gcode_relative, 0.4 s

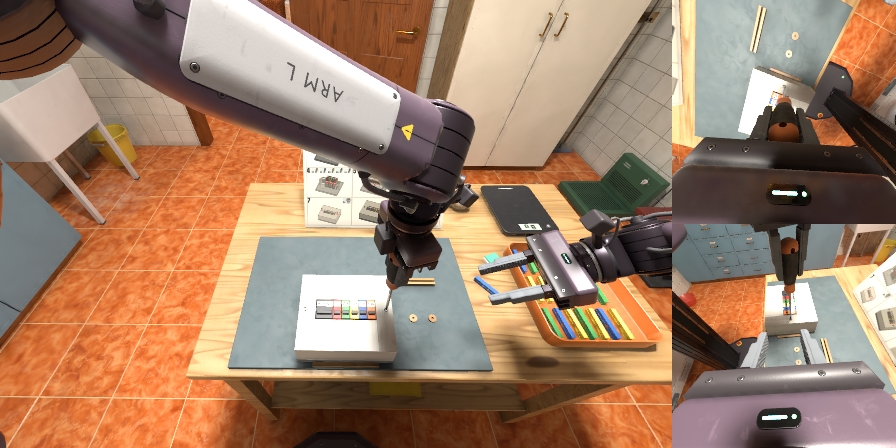R 380 -263 232, 1 86 -51, 100 -1 1, 46. L 401 -103 239, 0 0 -100, -96 -27 0, 33. Base. Camera 133 -3 650, 67 1 -74, 1 -100 0

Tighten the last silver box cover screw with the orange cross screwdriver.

T2 G91 G1 X1.4 Y-0.9 Z-0.1 A-0.1 B0.1 C-45.4 S0.5
